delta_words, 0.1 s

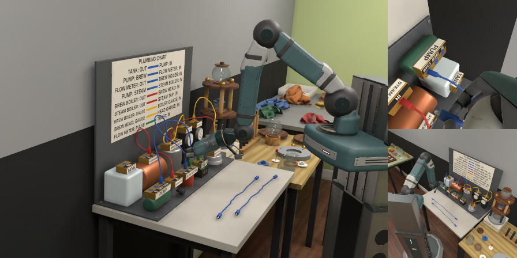R 19 581 1698, -53 46 71, -77 9 -63, 1, tips 18 34 106, 19 56 108, 6 45 63. Base. Camera 777, 2 27 96, 100 -6 0

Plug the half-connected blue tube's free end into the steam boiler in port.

R left 21 up 4 away 9 tipnear 1 cw 1 tipleft 3 close 1t502519488i504481486m500500500 B500500500
